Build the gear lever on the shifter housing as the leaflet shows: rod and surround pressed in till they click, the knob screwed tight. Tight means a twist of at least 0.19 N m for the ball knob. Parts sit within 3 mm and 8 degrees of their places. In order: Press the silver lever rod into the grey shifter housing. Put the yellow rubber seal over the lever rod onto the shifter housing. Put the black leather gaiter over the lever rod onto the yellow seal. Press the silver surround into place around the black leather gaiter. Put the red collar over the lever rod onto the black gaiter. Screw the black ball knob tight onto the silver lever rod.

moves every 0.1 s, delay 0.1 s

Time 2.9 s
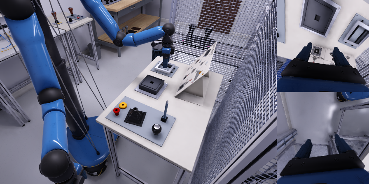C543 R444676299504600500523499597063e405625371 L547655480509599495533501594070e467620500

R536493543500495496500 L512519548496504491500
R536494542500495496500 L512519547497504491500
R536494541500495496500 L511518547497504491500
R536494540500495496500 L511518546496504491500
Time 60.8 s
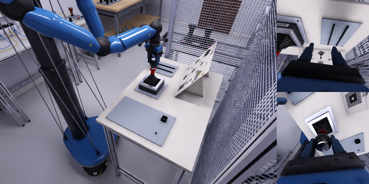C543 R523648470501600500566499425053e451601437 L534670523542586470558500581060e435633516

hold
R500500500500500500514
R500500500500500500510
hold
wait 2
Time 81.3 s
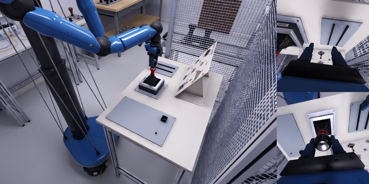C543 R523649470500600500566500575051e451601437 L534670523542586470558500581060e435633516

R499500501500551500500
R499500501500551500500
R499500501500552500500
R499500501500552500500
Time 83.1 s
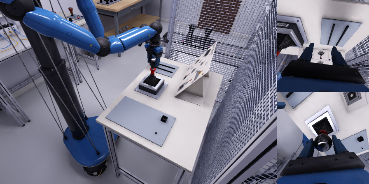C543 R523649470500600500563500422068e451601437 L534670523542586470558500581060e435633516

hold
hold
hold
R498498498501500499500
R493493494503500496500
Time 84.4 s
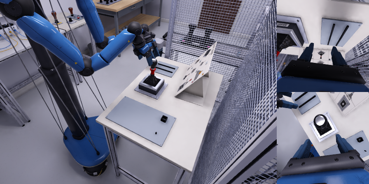C543 R508636458532592525563499422084e425626420 L534670523542586470558500581060e435633516

R493493494504500495500
R497497498
hold
hold
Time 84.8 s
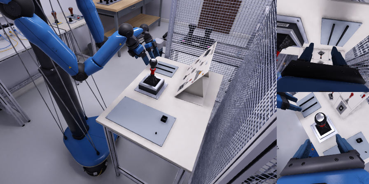C543 R505633456537588529563499422084e421627418 L534670523542586470558500581060e435633516

hold
hold
hold
R500501499
hold
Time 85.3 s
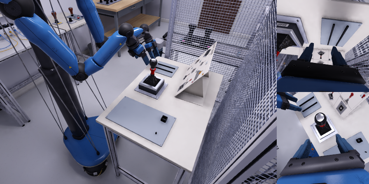C543 R505633456537588529563499422084e421627418 L534670523542586470558500581060e435633516

hold
hold
hold
R500499500
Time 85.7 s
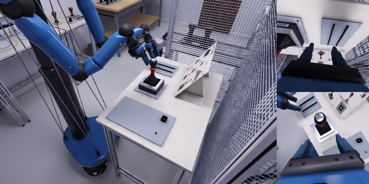C543 R505634456537588529563499422084e421627418 L534670523542586470558500581060e435633516

hold
hold
hold
hold
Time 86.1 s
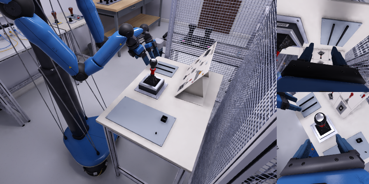C543 R505633456537588529563499422084e421627418 L534670523542586470558500581060e435633516

done
